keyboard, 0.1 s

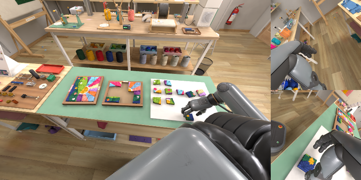R 341 576 285, -1 100 0, -100 -1 3, 64, tips 16 6 124, 27 87 125, 6 87 125, -13 40 67. L -633 323 46, 0 100 -1, 99 0 15, 96, tips 17 13 122, 29 -106 123, 6 -107 125, -18 -107 121. Base. Head -31 50. Camera 632, 0 77 64, 100 0 0

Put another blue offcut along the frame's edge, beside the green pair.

-
